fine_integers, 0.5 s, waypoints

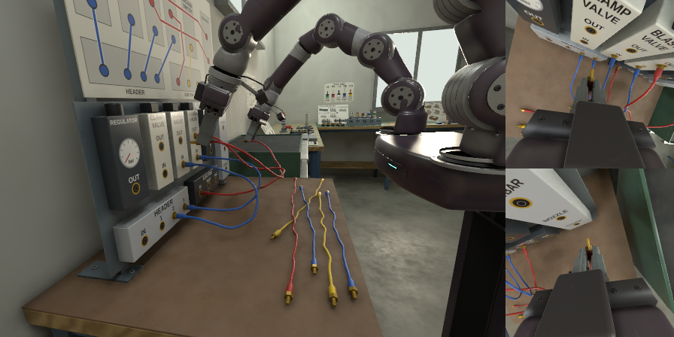R 570 -343 193, 44 12 -89, -13 -97 -19, 12. L 566 118 260, 44 -10 -89, 15 -97 18, 12. Base. Camera 335 647 330, 22 -94 -25, -98 -21 -4
56993,-34347,19283,-28981,2499,-6589,1177,56582,11772,25951,29105,2845,6650,1170,0,0,0

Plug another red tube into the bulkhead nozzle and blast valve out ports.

58423,-34225,18347,-28579,557,-6472,0,58220,9724,26631,28702,870,6706,26,-5,1,1
